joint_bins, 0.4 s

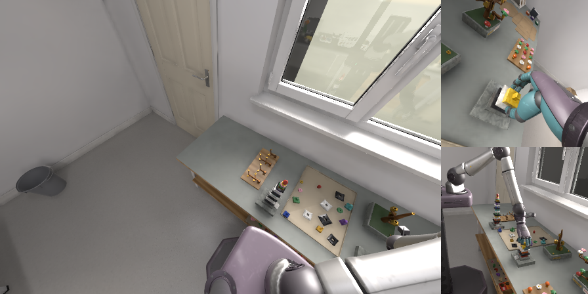R joints 38 60 -2 97 90 -27 -42, 408 -396 114, -1 1 -100, -5 -100 -1, 43, tips 15 18 124, 24 76 125, 7 76 125, -10 40 64, -22 40 56. Torso joints 776. Base. Camera 1 197 933, 47 37 -80, 61 -79 0

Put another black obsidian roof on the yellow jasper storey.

129 121 130 131 134 126 120 115 128 128 128 128 128 128 128 128 128 128 128 129 128 128 130 128 128 128 128
